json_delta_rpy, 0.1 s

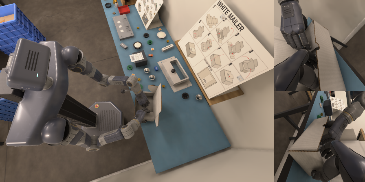R 510 -85 852, 62 2 -78, 6 100 7, 53, tips 15 15 124, 21 83 126, 4 82 126, -12 80 122, -28 81 109. L 498 41 821, 30 11 -95, -27 96 3, 31, tips 15 -24 124, 21 -70 126, 4 -70 125, -12 -71 122, -27 -73 109. Base. Camera 459 -272 1824, -1 38 -93, 100 -3 -2

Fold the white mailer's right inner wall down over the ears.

{"right": {"position": {"x": 1.9, "y": -1.6, "z": -2.3}, "rotation": {"roll": 0.0, "pitch": -0.3, "yaw": 0.1}, "grip": 0.46, "index": {"index_x": 0.0, "index_y": -1.6, "index_z": -0.5}, "middle": {"middle_x": 0.0, "middle_y": -1.0, "middle_z": -0.5}}, "left": {"grip": 0.39}}
